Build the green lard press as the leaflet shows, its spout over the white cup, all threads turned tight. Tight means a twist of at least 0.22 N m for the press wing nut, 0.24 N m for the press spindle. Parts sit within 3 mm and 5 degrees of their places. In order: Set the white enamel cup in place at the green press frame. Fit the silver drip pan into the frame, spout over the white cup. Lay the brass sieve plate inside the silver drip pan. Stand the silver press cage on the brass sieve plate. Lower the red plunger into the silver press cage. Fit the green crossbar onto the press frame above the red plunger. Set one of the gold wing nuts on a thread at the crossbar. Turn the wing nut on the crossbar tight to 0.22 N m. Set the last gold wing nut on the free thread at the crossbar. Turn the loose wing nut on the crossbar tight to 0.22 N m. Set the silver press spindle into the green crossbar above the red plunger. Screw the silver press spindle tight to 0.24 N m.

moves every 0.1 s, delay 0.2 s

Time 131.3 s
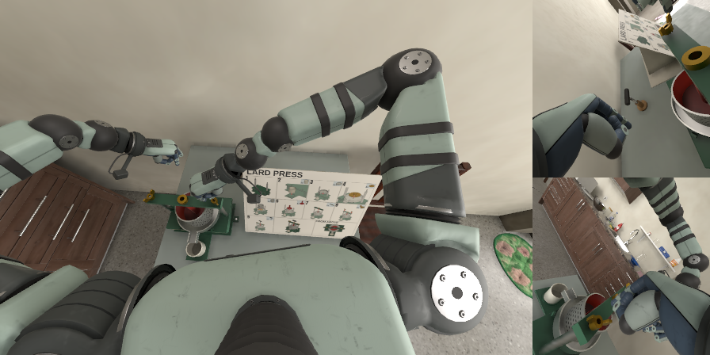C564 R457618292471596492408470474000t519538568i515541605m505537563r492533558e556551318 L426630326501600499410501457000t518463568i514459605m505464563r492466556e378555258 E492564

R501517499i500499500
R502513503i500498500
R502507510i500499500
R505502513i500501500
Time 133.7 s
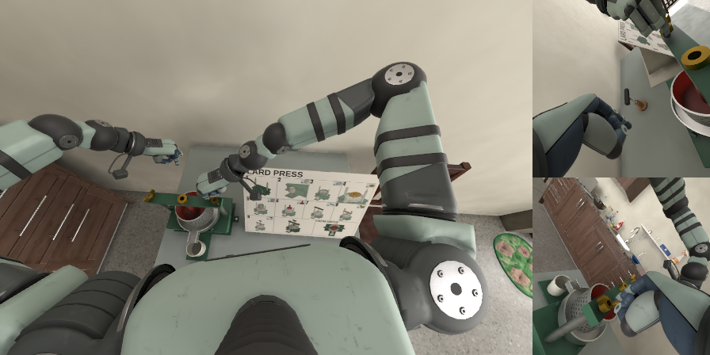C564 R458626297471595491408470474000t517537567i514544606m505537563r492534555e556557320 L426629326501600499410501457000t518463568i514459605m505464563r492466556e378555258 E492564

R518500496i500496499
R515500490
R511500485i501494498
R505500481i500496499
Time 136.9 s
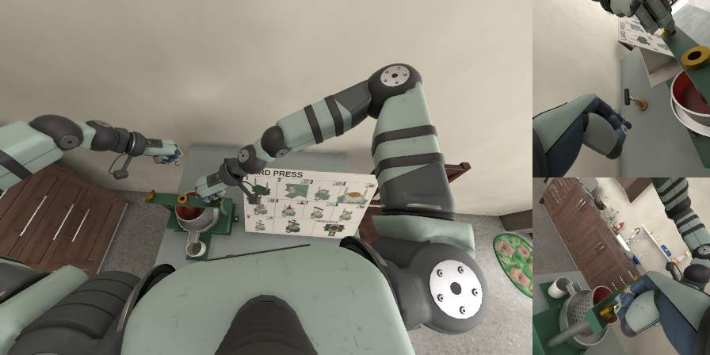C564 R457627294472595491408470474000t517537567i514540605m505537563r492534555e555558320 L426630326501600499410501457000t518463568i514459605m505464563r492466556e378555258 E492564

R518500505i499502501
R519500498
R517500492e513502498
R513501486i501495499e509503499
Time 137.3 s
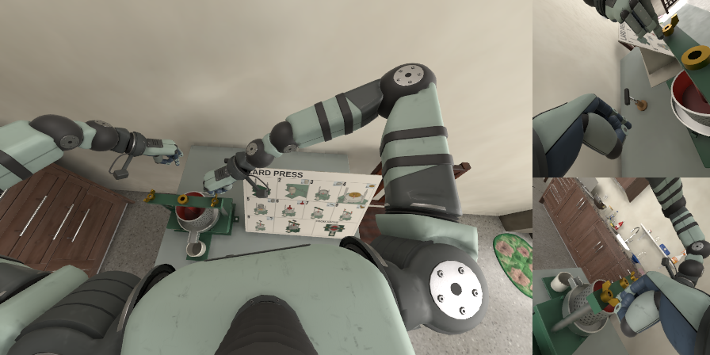C564 R462627298471595492408470474000t517537567i513546606m505537563r492534555e561558320 L426630326501600499410501457000t518463568i514459605m505464563r492466556e378555258 E492564

R508501482i501494498e503503500
R503501477i501494498
R495500480
R490500485
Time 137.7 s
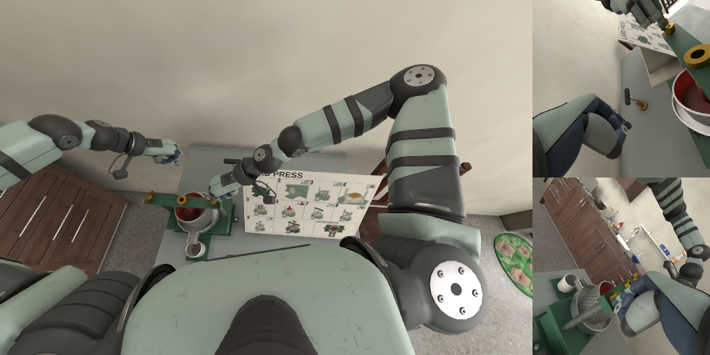C564 R465627293471595492408470475000t517537567i514541605m505537563r492534555e564557318 L426629325501600499410500457000t518463568i514459605m505464563r492466556e378555257 E492564

R486500492i500501500
R485500500
R486500506i499503501
R490500510
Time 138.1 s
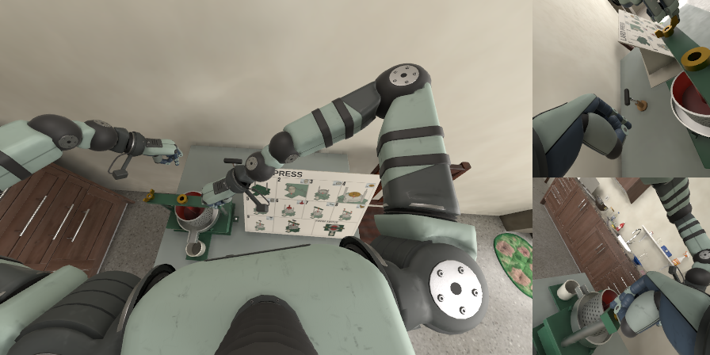C564 R460627289472596492408470474000t517537568i515536603m505537563r492534555e558558320 L425629326501600499410501457000t518463568i514459605m505464563r492466556e378555258 E492564

R494500513i499504502
R500499515
R506500516i499505502
R508500513i499505501
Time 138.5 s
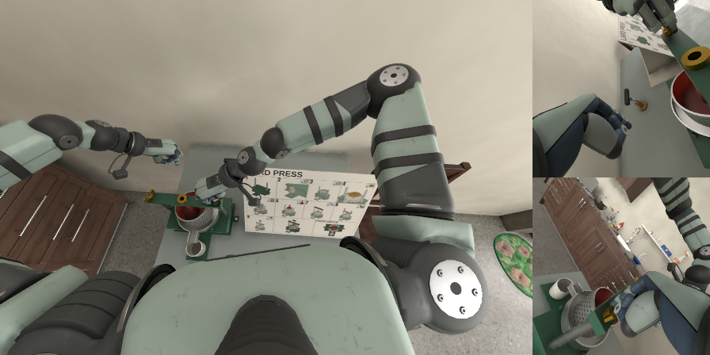C564 R457627293472596491408470474000t517537568i515537604m505537563r492534555e555558320 L425629326501600499410501457000t518463568i514459605m505464563r492466556e378555258 E492564

R506500506
hold
hold
hold
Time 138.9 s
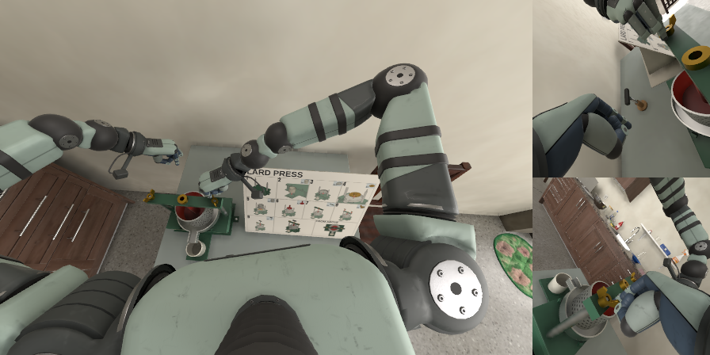C564 R458627297471595491408470474000t517537567i514543605m505537563r492534555e557558320 L426629326501600499410501457000t518463568i514459605m505464563r492466556e378555258 E492564

R504499501i500501500
R507499502i500501500
R508498502501500500500i499500500
R508498501i500499500
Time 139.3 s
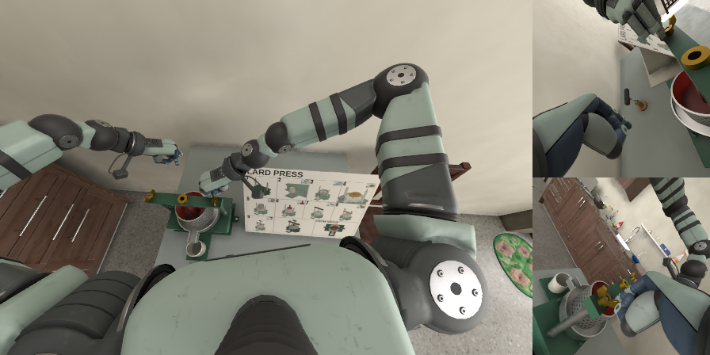C564 R459627298472595492408470474000t517537567i514542605m505537563r492534555e558558320 L426629326501600499410501457000t518463568i514459605m505464563r492466556e378555258 E492564

R508498501i500498499
R509499501
R509499500i501496499
R509499499i501493498
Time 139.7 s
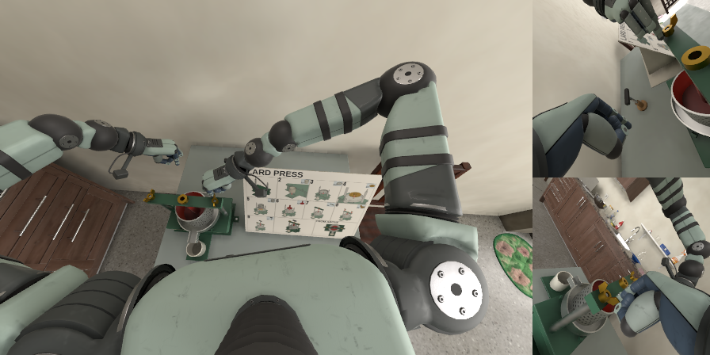C564 R461626299472596492408471474000t517537567i513547606m505537563r492534555e560557320 L426629326501600499410501457000t518463568i514459605m505464563r492466556e379555258 E492564

R509499498i501490497
R510500497
R511500496i502488497
R511499495i502486496e506501499
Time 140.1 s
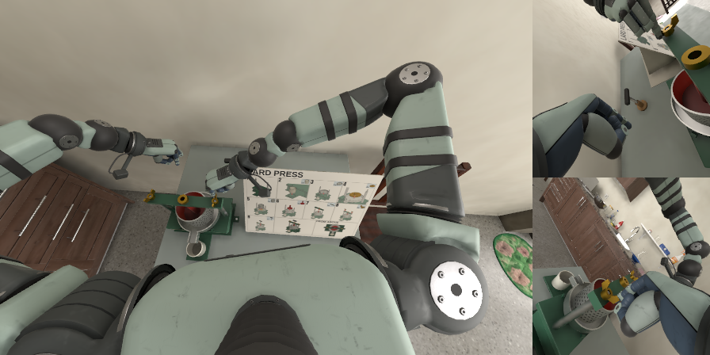C564 R463626299471596493408471474000t517537567i513550607m505537563r492534555e563557319 L426629326501600499410501457000t518463568i514459605m505464563r492466556e379555258 E492564

R511499494i503484496e507504500
R512500493i503482495e505502499
R513500491i503480494e506501499
R514501490i504479494
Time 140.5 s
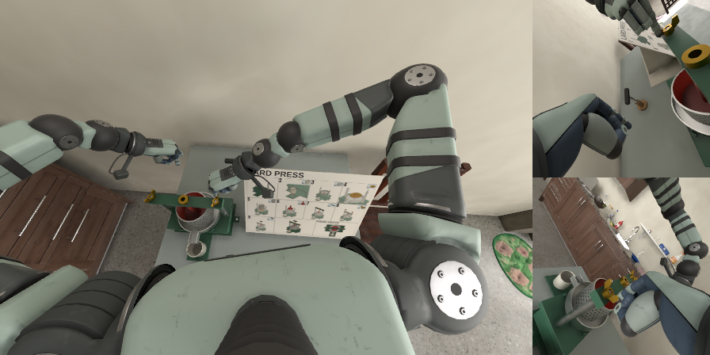C564 R465626298471596493408470474000t517537567i512553607m505537563r492534555e566557319 L426630325501600499410501457000t518463568i514459605m505464563r492466556e379555257 E492564

R514501489i504477493
R515501488i504475492
R504499497500500500500i504473491
Ri504471490
